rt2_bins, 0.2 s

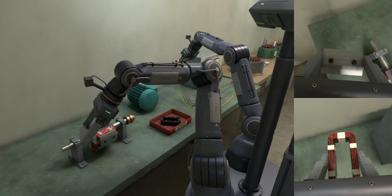R 641 -419 239, 60 -11 -79, -19 -98 0, 55. L 364 465 227, 29 54 -79, 88 -48 0, 80. Base. Camera -178 735 599, 65 -64 -41, -70 -71 1

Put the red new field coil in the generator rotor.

0 128 130 129 128 128 128 150 128 130 127 128 128 128 93 128 157 128
